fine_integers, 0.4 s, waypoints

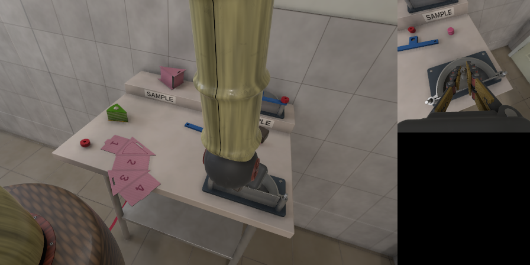R 516 -227 73, 67 -2 -74, -1 -100 1, 14. Camera 111 -290 515, 66 39 -64, 57 -82 8
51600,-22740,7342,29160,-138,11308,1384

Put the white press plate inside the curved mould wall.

51586,-22719,7174,29171,-142,11298,2702
